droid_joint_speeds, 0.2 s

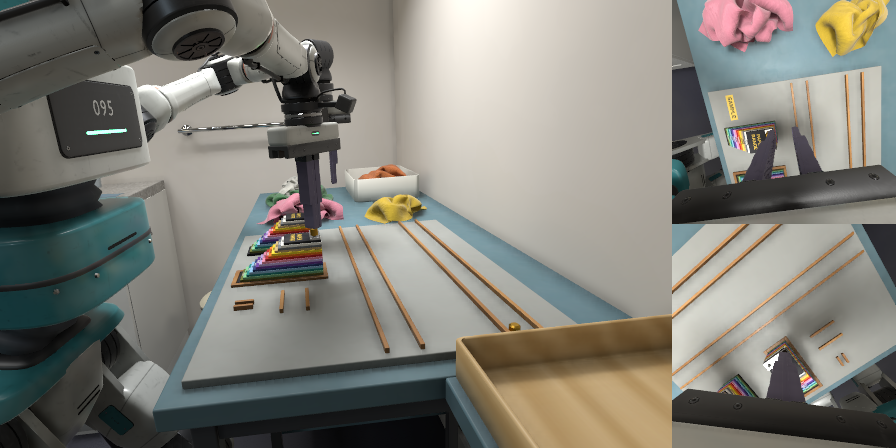R joints 109 -9 -101 73 -68 82 -63, 414 116 117, 1 1 -100, -62 -78 -1, 0. L joints 130 61 -122 105 -71 90 135, 428 330 159, 0 0 -100, 99 11 0, 30. Torso joints 285. Base. Camera 479 -587 294, -3 97 -26, 100 2 -7

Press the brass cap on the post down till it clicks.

[0.11, 0.02, 0.09, -0.01, 0.07, 0.11, 0.00, 0.84, 0.03, 0.10, 0.00, -0.01, -0.04, 0.05, -0.08, 0.77, 0.000, 0.000, 0.000, 0.00]
